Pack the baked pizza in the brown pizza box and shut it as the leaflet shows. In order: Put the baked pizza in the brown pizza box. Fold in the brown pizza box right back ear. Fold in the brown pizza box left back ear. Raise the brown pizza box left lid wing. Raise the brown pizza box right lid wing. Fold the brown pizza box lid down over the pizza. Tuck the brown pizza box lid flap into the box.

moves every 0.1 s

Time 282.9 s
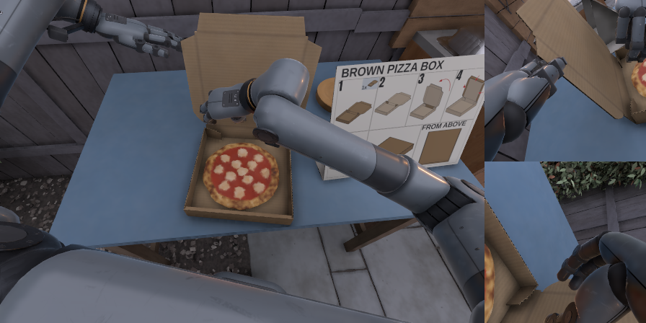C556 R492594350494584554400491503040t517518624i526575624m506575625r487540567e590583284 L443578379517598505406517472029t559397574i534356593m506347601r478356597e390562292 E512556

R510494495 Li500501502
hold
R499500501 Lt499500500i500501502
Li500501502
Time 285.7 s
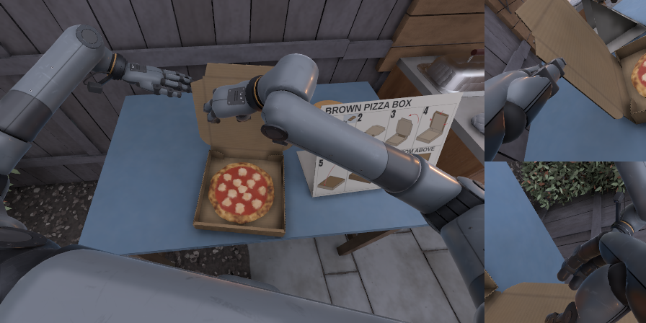C556 R494593350494584553400491503040t517518624i526575624m506575625r487540567e593583283 L443608379517598505406517472028t558397574i533357596m506347601r478356597e391574288 E512556

R500483499e500481499 Li500500499e502487498
R500484500e500483499 Le502488498
R500486500e500486499 L500499499i500500499e502491498
R500488500e500488500 Li500501501e502493499
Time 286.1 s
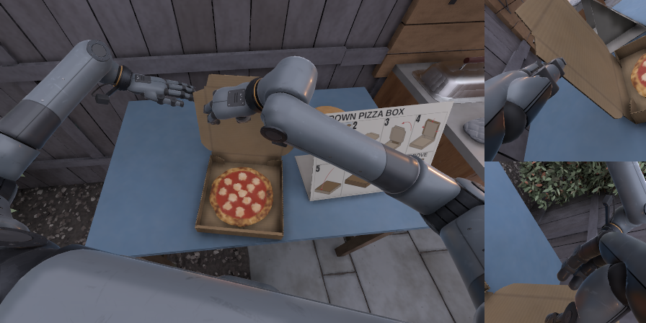C556 R494594350494584553400491503040t517518624i526575624m506575625r487540567e593583283 L443616379517598505406517472028t558397574i533358596m506347601r478356597e392577287 E512556

R500490499e500490500 Li500500501e501494499
R501492500e500493500 Li500499500
R501495500e500495500
hold
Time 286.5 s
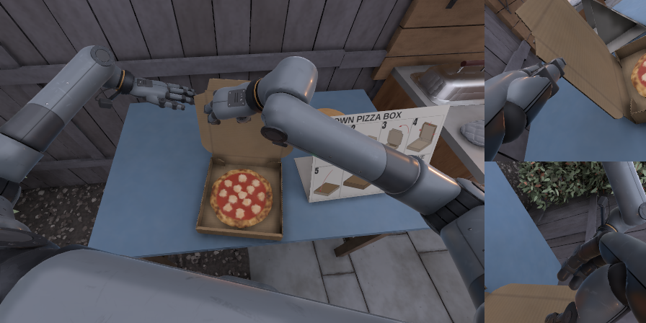C556 R494594350494585553400491503040t517518624i526575624m506575625r487540567e593583283 L443619379517598505406517472028t558397574i533357596m506347601r478356597e393578287 E512556

hold
hold
R522504499501494501500
R544510499502488502500
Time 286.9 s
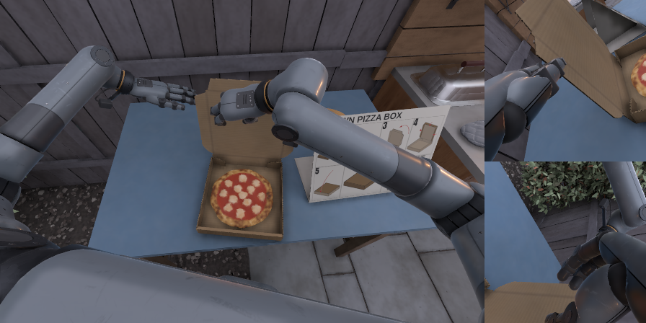C556 R500596350490584554401491496040t517518624i526575624m506575625r487540567e597582280 L443619379517598505406517472028t558397574i533357596m506347601r478356597e393577287 E512556

R553513498503486502500
R554513499504485502500 Li500500499
R552513499503485502500
R550512500503486501500 Li500500499
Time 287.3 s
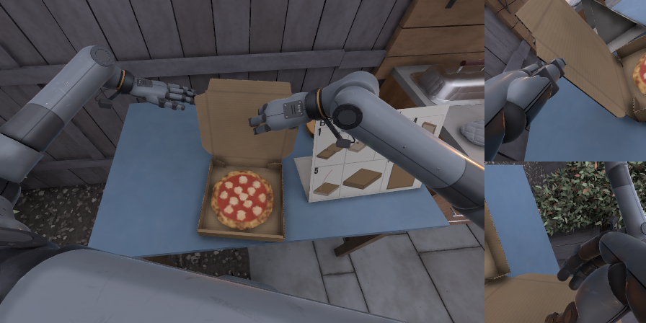C556 R522602349476580555404489474040t517518624i526575624m506575625r487540567e612578267 L443618379517599505406517472028t558397574i533358596m506347601r478356597e392577287 E512556

R547509502503486501500 Li499500500
R543506505503485502500 Li500501501
R537501509503484502500 L501499500
R531496512504483501500
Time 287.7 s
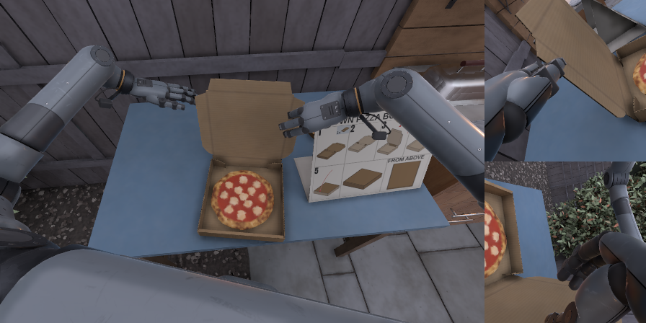C556 R540603352462576552413489453040t517518624i526575624m506575625r487540567e616577262 L443618379517599505406517472027t558397574i533358597m506347601r478356597e392577287 E512556

R525493515504483501500 Li500501501
R520492518503484502500
R515494522503487502500 Li500501501
R510497525502491501500
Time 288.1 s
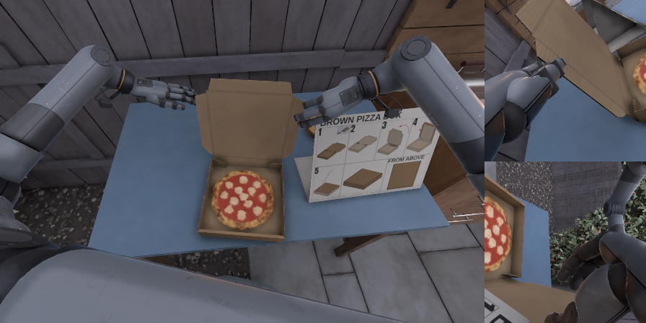C556 R548601360449573546425489434040t517518624i526575624m506575625r487540567e611575271 L443618379517598505406517472027t558397574i533359598m506347601r478356597e393577287 E512556

R504501528501494500500
R500503529501496499500 Li500500501
R499502518
R500500506
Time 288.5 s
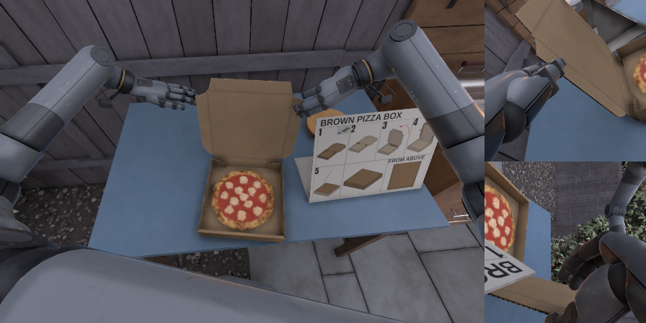C556 R548602369447573544429490430040t517518624i526575624m506575625r487540567e603573281 L443619379517598505406517472027t558397574i533359598m506347601r478356597e393577286 E512556

Li500498498
R501499498
R499501500500500500500 Li500497497
R493505505498499501500
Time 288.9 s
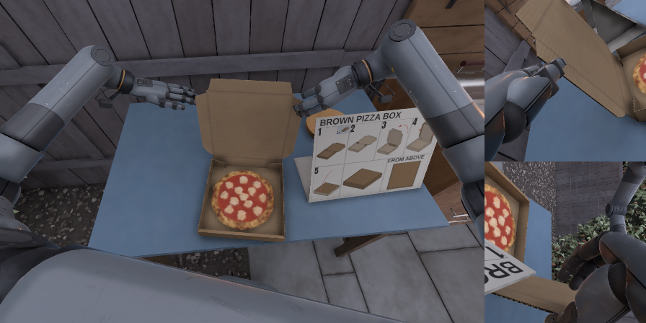C556 R547602370447573544429490430040t517518624i526575624m506575625r487540567e602573282 L443618379516599505406517472028t558397574i533357596m506347601r478356597e392577287 E512556

R488508510495499501500 Li500498497
R487508509495502499500 Li500501500
R489505506497506499500 L499500500i499502502
R493503500499510498500 L494499502i500499498
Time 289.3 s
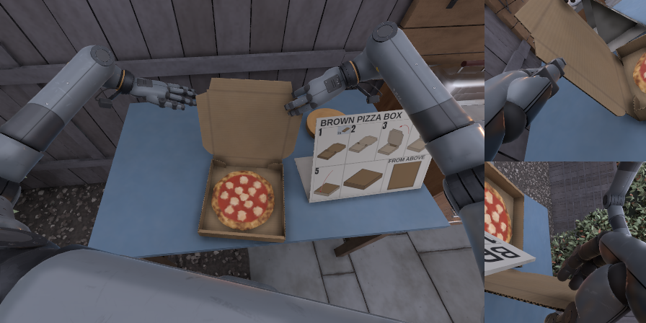C556 R543605373448575541427486434040t517518624i526575624m506575625r487540567e597572285 L443619379517599505406517472027t558397574i533359599m506347601r478356597e393577286 E512556

R496501497499512497500 L489499505i500497495
R498499497500508499500 L492499504i500496495
Li500500499
Li500500499
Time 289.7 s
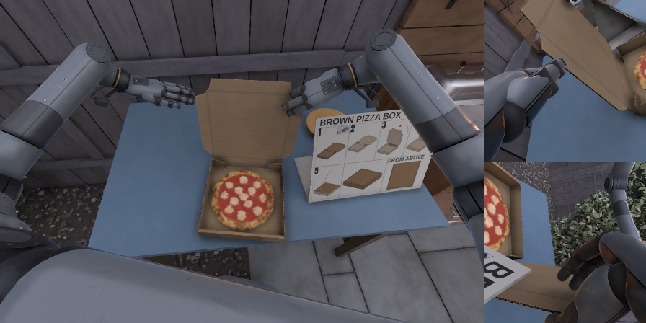C556 R542605373455576546419487443040t517518624i526575624m506575625r487540567e601575282 L439618381517598505406517472027t558397574i533359599m506347601r478356597e393577288 E512556

R499500500
Li500500499
Li500496495
L500499499
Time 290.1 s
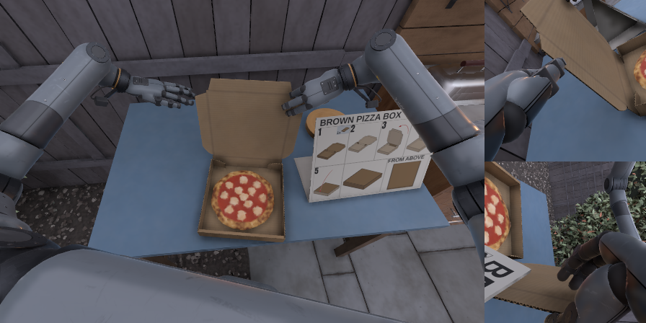C556 R542605373455576546419487443040t517518624i526575624m506575625r487540567e601575282 L440618381517598505406517472026t558397574i533362602m506347601r478356597e393577288 E512556

R499500499t500501499 L500498498
L500498498
hold
hold
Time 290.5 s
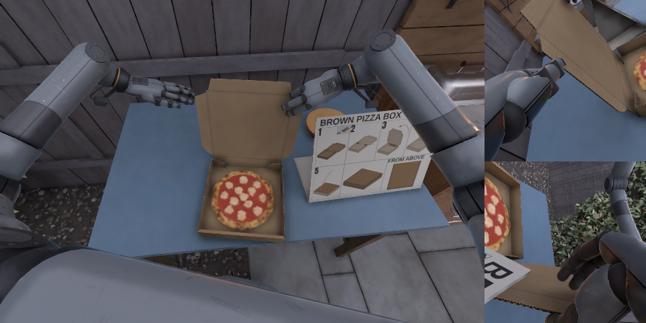C556 R541605373455576546419487443040t517518623i526575624m506575625r487540567e601575282 L440618380517598505406517472026t558397574i533360600m506347601r478356597e393577288 E512556

Rt499501500
Lt510507504i500502502m500502503r500502502
Lt523531520i498513512m500513512r503525518
Rt500500501 Lt516562538i497523518m500528519r507569520
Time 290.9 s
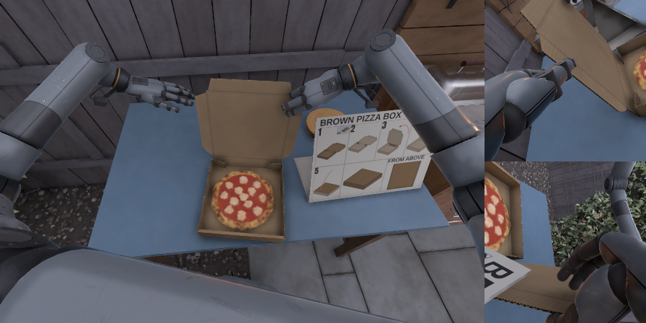C556 R542605373455576546419487443040t516519623i526575624m506575625r487540567e601575282 L440618380517599505406517472034t573411583i532368608m506354608r480368608e393577287 E512556

Lt483586546i497524516m500535519r508597487
Lt444589533m500533512r506578454
Rt500501500 Lt443563514i499513506r502539451
hold
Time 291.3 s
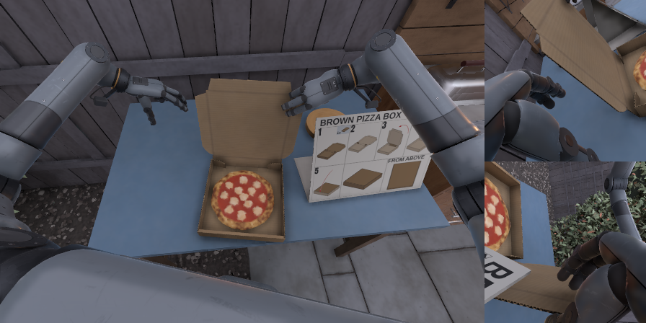C556 R542605373455576546419487443041t516518624i526575624m506575625r487540567e601575282 L440618380517599505406517472094t533500625i530389621m506390624r487459575e393577288 E512556

Lt485513497r500501492
Rt501502500 Lt494500500i499507502m500503500r500500497
L503496499504505499500t497491501i499513502m500508500
L507492499508511497500t498487501i498517501m500512500
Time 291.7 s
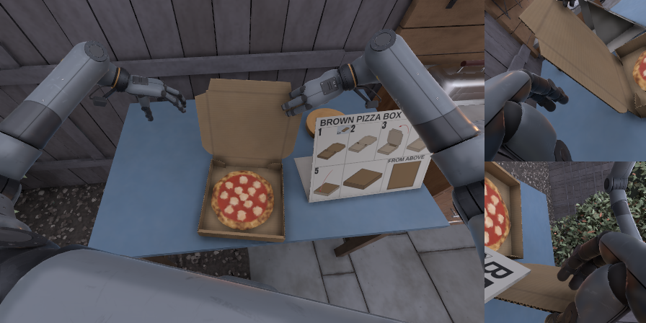C556 R542605373455576546419487443040t517518624i526575624m506575625r487540567e601575282 L441617380518598508404519478090t517506624i528402625m506397624r487460567e393577287 E512556

L509490498509514497500t499488500i499514500m500513500
L509489499510515497500t500489500i499512500m500512500
L509489499510515497500t500489500i499512500m500512500
L508490498509515497500t500486500i499512500m500512500
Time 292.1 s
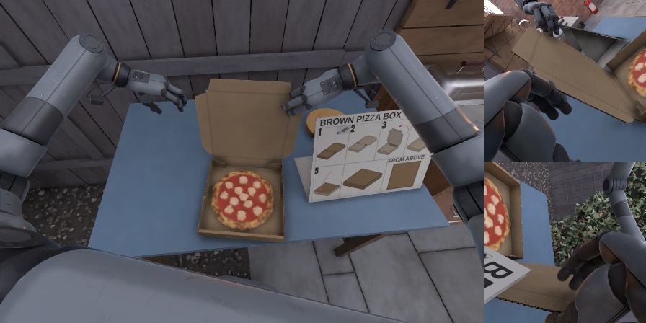C556 R542605373455576546419487443040t517519624i526575624m506575625r487540567e601575282 L445612380525595518403525503059t517492624i527418625m506413624r487460567e395578289 E512556

L508489498509515497500t500488500i500505500m500512500
Rt500501499 L509489499509514497500t500496500i500504500m500510500
L509490499509514497500t500498500i500502500m500505500
L509490499510515497500t500502500i500501500m500500501
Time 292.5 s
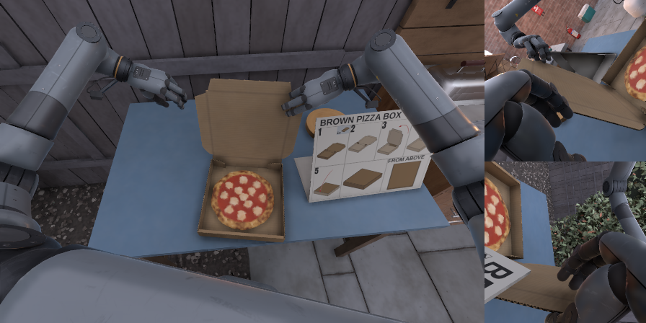C556 R542605373455576546419487443039t517519623i526575624m506575625r487540567e601575282 L449607380534591524408527529044t517484624i526424625m506423624r487460567e397579292 E512556

L509490499510515497500t500493499i500504500m500502500r500500499
L508490500509514497500t500497500i500501500m500502500r500499500
L509491500509514497500t500494499i500503500m500504499r500500499
L511493499509514497500t500501500i500499500m500501500r500500501
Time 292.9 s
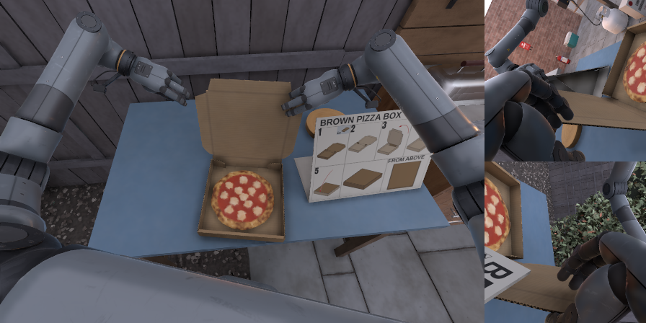C556 R542605373455576546419487443039t517519623i526575624m506575625r487540567e601575282 L453603380545585529418525552037t517480623i526426625m506426624r487460566e400579296 E512556

Rt500500501 L512496498509513497500
L513498498508513498500
L514500498508513498500e507499508
L514500499508512497500
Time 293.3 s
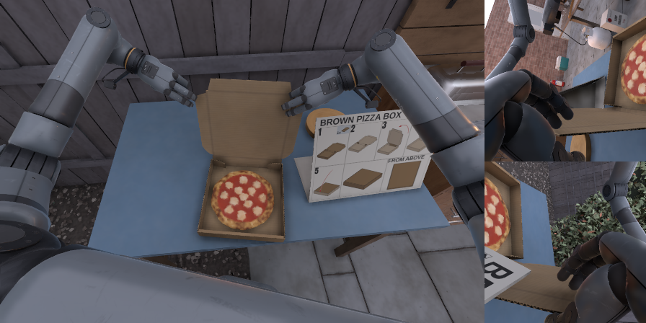C556 R542605373455576546419487443040t517518624i526575624m506575625r487540567e601575282 L460602379553579530432520570039t517481623i526425625m506425625r487460567e404579299 E512556

L514501499508512497500
L514501499508512498500
L509500499505508499500
hold
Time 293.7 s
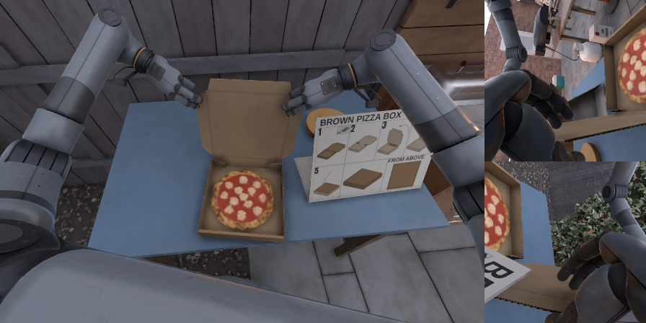C556 R541605373455576546419487443040t517518624i526575624m506575625r487540567e601575282 L465602379560575529443515581039t517481623i526425625m506425625r487460567e407580302 E512556

hold
hold
Rt500500499
Rt500501499i500499500m500498500 Lt500499500i500501500m500502500
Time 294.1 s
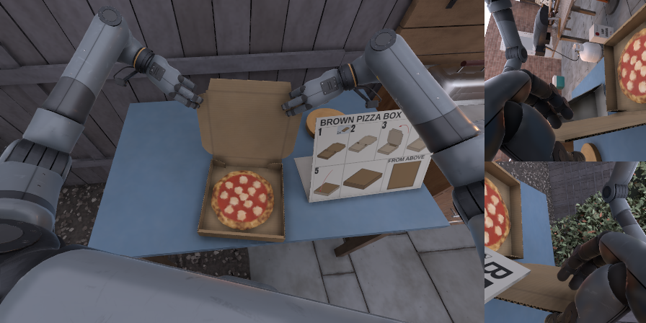C556 R542605373455576546419487443040t517518624i526575624m506575625r487540567e601575282 L465602379560575529443515581039t517481623i526425625m506425625r487460567e408580302 E512556

Rt500503499i500500501m500499500 L506503499t500498500m500501500r500500499
Rt500509499i500497500m500496499r500500499 L513506498t500492499i500504500m500504499r500500498
Rt501517497i499493499m500494498r500500497 L516507498t500497500i500503500m500502500r500500499
Rt502521496i499490498m500491498 L516507498t500495499m500504499
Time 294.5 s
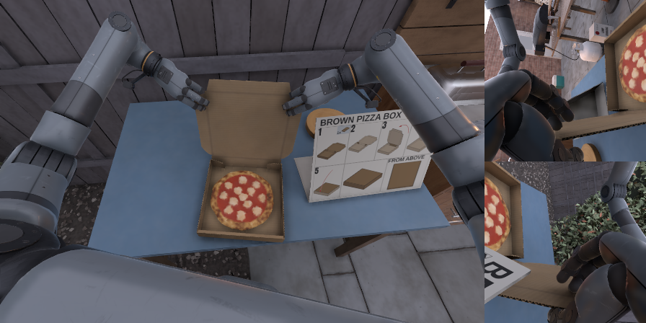C556 R542605373455576546419487443030t517525622i526572624m506571624r487540566e601575282 L469604378560575529443515580032t517476623i526428625m506428624r487460566e409582302 E512556

R500500501499503499500t501513497i500494499m500495499r500500497e503497498 L512505497500496501500t500502500m500500501r500500501
R499500502499507498500t499490502i500503501m500501501r500500502e506497496 L506502498500491502500
R499498501500510498500t499486503m500501501 L502499498500489502500t500501501
R498499499500510498500t499485503 L502499497500488502500
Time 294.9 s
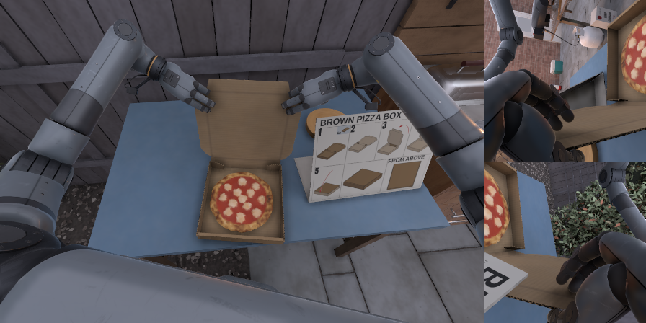C556 R542605373461578549414488450030t516524623i526570624m506571624r487540565e603574280 L472606378554576535434514574034t517479623i526429625m506428625r487460567e407584299 E512556

R499499498500510498500t500491501m500501501 L502499497500488502500
R499499498500510498500m500501501 L502499497501488502500
R499500498500510498500t501500500 L502499498501488502500m500500499
R498500497500509498500t501503500 L502499497500488502500t500497500m500501499
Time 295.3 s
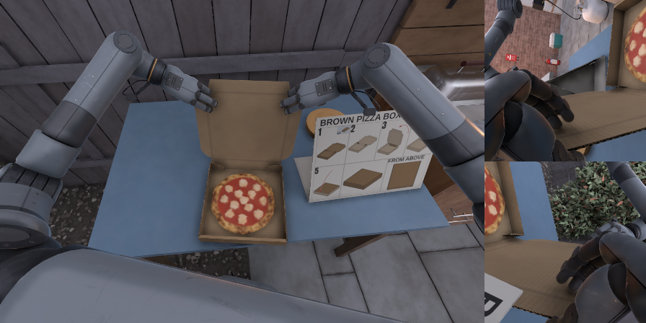C556 R541605373471579554407491463042t516514624i526571625m506572625r487540566e606575276 L473606377545578544421511561036t516480624i526429625m506427625r487460567e403586293 E512556

R497499497500509498500t501507500i500498500m500498500 L502499496500488502500
R497499497500510498500t502513499i500496500m500496499r500500499 L502499496501488502500t501496500m500501500e489498488
R497500497500510498500t502518497i500495499m500494498r500500497 L503499496501487503500t502493499i500502500m500503500r500500499
R497500497500510498500t503519497i500495499 L503499496501487503500t502488498i500504499m500505499r500500497
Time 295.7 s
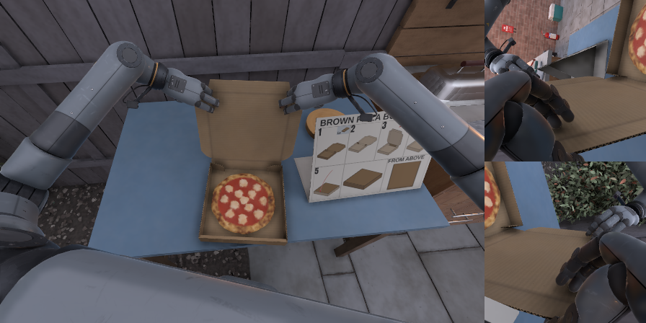C556 R541605372482580558403494478039t514515624i525567624m506572624r487540565e609575273 L473606376532579552410507544039t515483624i526429624m506426624r487460566e399585288 E512556

R496499497500510498500t503517497i500497499r500500497 L504499496500487502500t503483497i500505499m500507499
R495499498500510498500r500500497 L505499497500487503500t503481497i500505499m500508499r500500497
R494500498500510498500t503513498i500501500m500495499 L505499497501487503500i500504499m500508498r500500497
R494500497500510498500r500500497 L506499496501487503500m500507498r500500497
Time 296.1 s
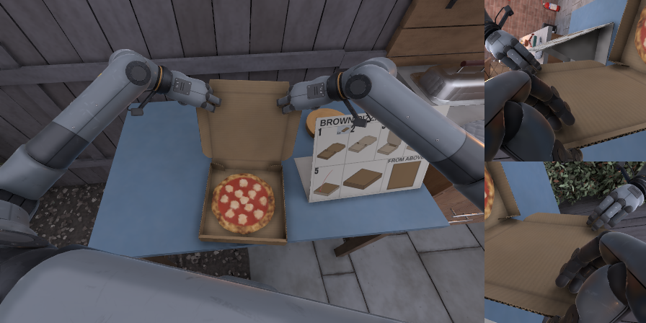C556 R540605371492580559400497492035t514516623i525566624m506570624r487540561e611575271 L474605375519580556404504527027t516476623i525435623m506429624r487460562e396585285 E512556

R493499497500510498500t503512499m500497500r500500497 L506498496501487503500t502490498i500499500m500504499r500500497
R493499497500510498500m500498500 L506499496501488502500t501494499i500497501m500501500r500500497
R495499498500507499500t503512499r500501497 L505499497501492501500t501497500i500496502m500499501
Rt503512499i500501500 L503499499500496501500t502498500i500496501m500497501r500499498
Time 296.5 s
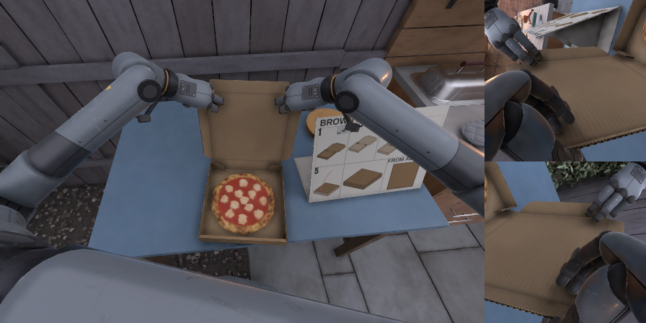C556 R539604370501580559400499503036t514515624i525566624m506568623r487541558e611575270 L475605374509580559401501514029t515478623i525432624m506432623r487460559e395585283 E512556

Rt503511499m500500501 Lt502498500r500498500
R498500500500501500500r500501500 Lt502498500i500498500m500496502r500499501
Ri500501500r500501501 Lt502498500i500498500r500500503
Rt504510499 Lm500495502r500501503
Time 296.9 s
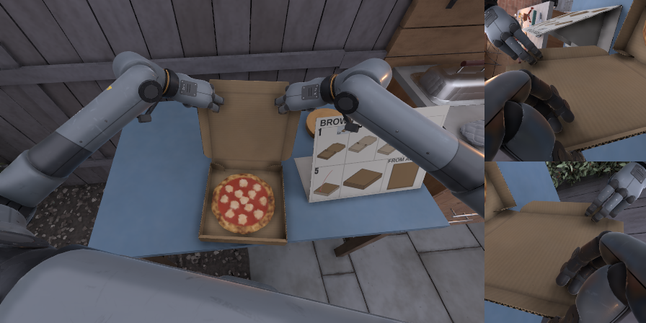C556 R539605370501580559400499503036t514515624i525568624m506568624r487542558e611575270 L475605374509580559401501513034t516481624i526429624m506431623r487459560e395585283 E512556

R497500499500503499500t504517498i500498500m500497499r500500502 L502499499500497501500t502490499i500502500m500499501r500501503
R497500499500506499500t505527495i499493499m500493498 L502499499500494502500t502480496i499507499m500503499r500500501
R497499499500509498500t505534491i499489497m500490496r500499500 L502499499501492502500t503470492i499512497m500509497r500499498
R497499499500510498500r500500499 L503499498501490502500t504470491i499511497m500509497r500500497
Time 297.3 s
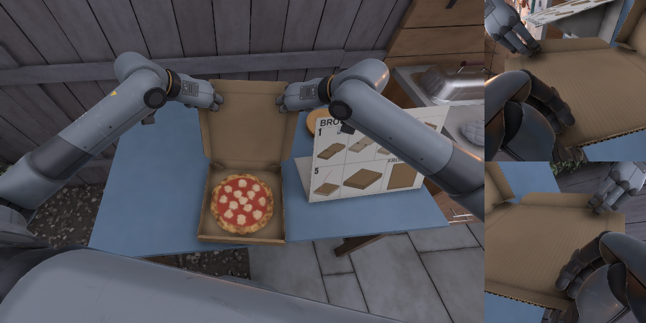C556 R540605370509580559401501513016t515527622i525560622m506561621r487542559e611576270 L474605374501580560400499504020t516474623i525438623m506436622r487459561e395586282 E512556

R495499498500509498500t504528492i499492498m500492498r500501498 L504500498500490502500t503472491i499509497m500509497r500500497
R494499498500509498500 L505500497500491502500t503475492i500506499m500506499r500499497
R494499499500509499500i500496499m500495499 L506499498500491501500t504477492i500505499r500499498
R493499499500509499500t504521492i500495499m500494498r500500499 L506499497500491501500t504478492i500504500m500504500r500499498
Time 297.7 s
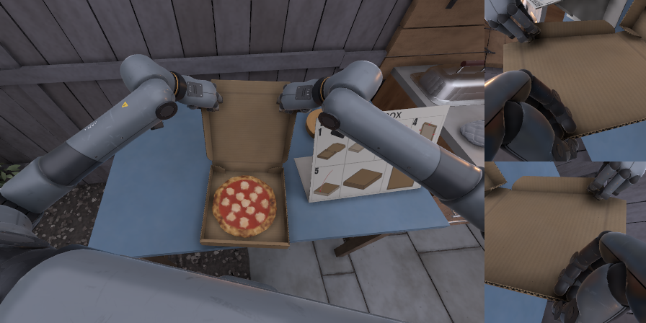C556 R540605370519580557404503527003t515535621i524553621m506555620r486543557e610578270 L475605373491580559401497489004t516465621i524446621m506443620r487458558e397588282 E512556

R493499498500509498500t504522492i500495499m500494499 L506499497501491502500t504478492i500504499m500504499
R492499498500509498500i500496500m500494499 L506499497500491502500i500504500m500506499r500499499
R493499498500509498500t504521492i500496499m500492498 L506499497500491502500t503478492m500508498
R493499498500509498500t504522492i500495499m500492497 L506499497500491502500i500504499m500509497
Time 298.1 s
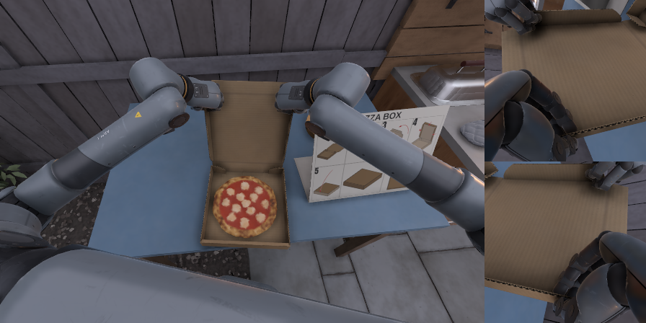C556 R538605369529580553409506540000t516537621i524551621m506554622r486543556e607581272 L475605372480580557403493475000t516463622i524448621m506443622r486457557e399590283 E512556

R495499498500507499500i500494498m500491496 L505498498500493501500t504477491i500505498m500509496
R496499498t504523491 Lt504476490i500506498m500510496
Rm500491496 L503499499
hold
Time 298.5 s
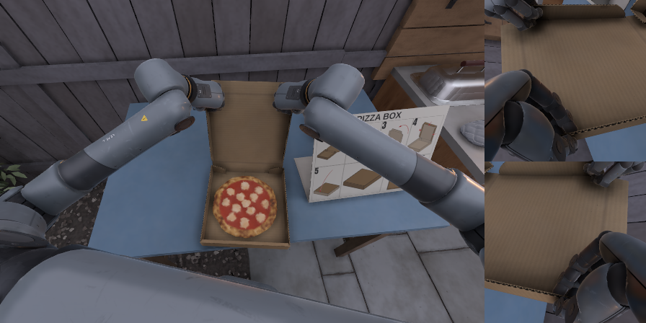C556 R538604369532579552410507544000t515537622i524550621m506554622r486543556e605582273 L476605372477579556405493471000t516462622i524449622m506444622r486457557e401591284 E512556

hold
R497500506 L501499506
R496500513 L500499513500500501500
R495500517m500491495 L500500517
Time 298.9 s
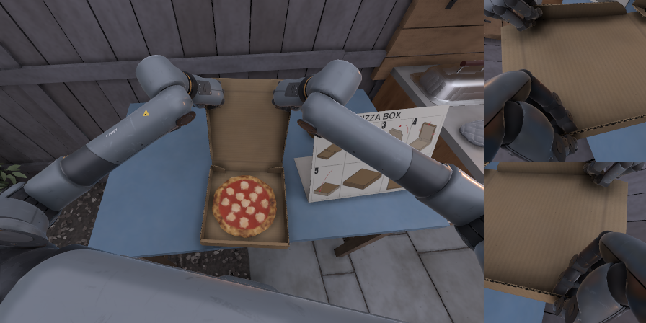C556 R537604373532579552411507544000t515537622i524550621m506554622r486543556e604581275 L476605376477579556405492471000t516462622i524449622m506444623r486457557e401591286 E512556

R495501517 L500500517
R495500516 L500499517
R495499515 L500499516
R495499516 L500499515m500510494
